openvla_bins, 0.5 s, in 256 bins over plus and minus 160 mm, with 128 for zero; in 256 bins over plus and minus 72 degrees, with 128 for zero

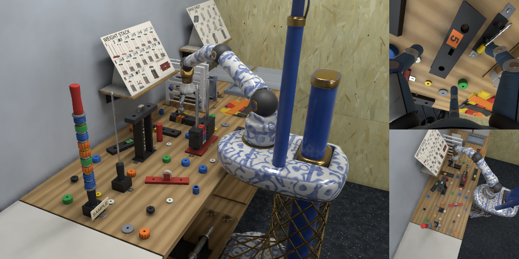R -39 -126 2098, 1 89 46, 46 -41 79, 120, tips 0 -68 146, 59 34 146, -59 34 147. Base. Camera 955, 0 -89 -46

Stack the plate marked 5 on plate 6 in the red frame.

127 137 135 128 128 128 215 128 128 128 128 128 128 128 128 128 128 128 128
